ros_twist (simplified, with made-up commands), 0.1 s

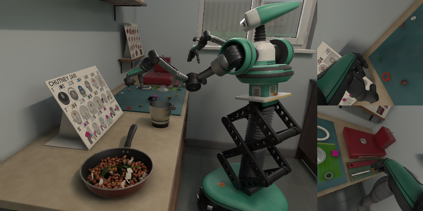R 591 3 1036, 0 0 -100, 100 0 0, 96, tips 15 -12 123, 21 106 124, 4 106 125, -13 107 122, -28 104 102. L 390 647 933, 2 11 -99, -79 -61 -8, 30, tips 16 -16 107, 16 -78 108, 6 -43 74, -10 -40 66, -21 -39 60. Base. Camera -697 1223 1244, 78 -54 -32, -56 -83 3

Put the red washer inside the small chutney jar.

right_twist: {linear: {x: 0.000, y: 0.000, z: 0.000}, angular: {x: 0.00, y: 0.00, z: 0.00}}
right_gripper: {position: 0.096}
right_thumb: {thumb_x: 0.000, thumb_y: 0.000, thumb_z: 0.000}
right_index: {index_x: 0.000, index_y: 0.000, index_z: 0.000}
right_middle: {middle_x: 0.000, middle_y: 0.000, middle_z: 0.000}
right_ring: {ring_x: 0.000, ring_y: 0.000, ring_z: 0.000}
right_little: {little_x: 0.000, little_y: 0.000, little_z: 0.000}
left_twist: {linear: {x: 0.038, y: 0.001, z: -0.100}, angular: {x: 0.05, y: 0.06, z: -1.09}}
left_gripper: {position: 0.030}
left_thumb: {thumb_x: 0.000, thumb_y: 0.000, thumb_z: 0.000}
left_index: {index_x: 0.000, index_y: 0.000, index_z: 0.000}
left_middle: {middle_x: 0.000, middle_y: 0.000, middle_z: 0.000}
left_ring: {ring_x: 0.000, ring_y: 0.000, ring_z: 0.000}
left_little: {little_x: 0.000, little_y: 0.000, little_z: 0.000}
cmd_vel: {linear: {x: 0.000, y: 0.000}, angular: {z: 0.00}}
